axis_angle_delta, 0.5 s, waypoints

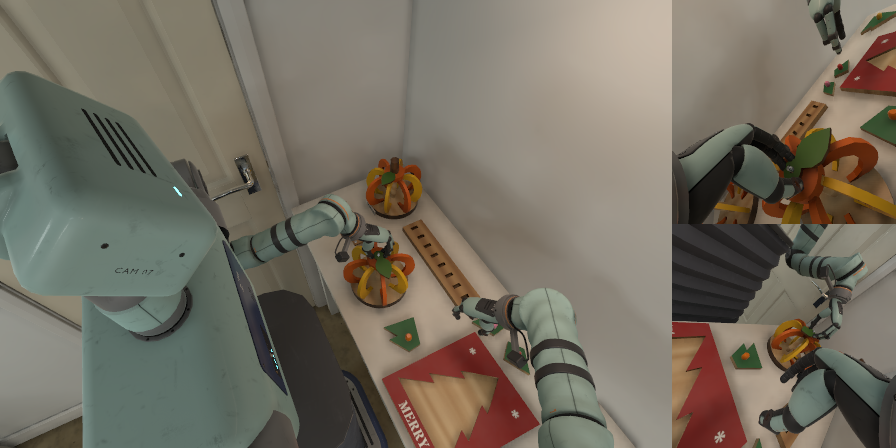R 446 -52 152, 0 0 -100, -42 91 0, 27, tips 13 12 104, 13 67 105, 6 37 62. L 358 195 147, 1 -4 -100, -98 18 -2, 18, tips 13 -22 104, 20 -53 105, 6 -52 105. Base. Camera 132 -233 936, 17 57 -80, 91 -41 -10

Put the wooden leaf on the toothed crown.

right position: 0.0 0.0 0.0; gripper: 2.7; thumb: 0.0 0.0 -0.1; index: 0.0 0.0 0.0; middle: 0.0 0.0 -0.1
left position: 0.0 0.0 0.0; gripper: 2.0; thumb: 0.0 0.1 0.0; index: 0.0 -0.1 0.0; middle: 0.0 -0.1 0.0
base: 0.0 0.0 0.0
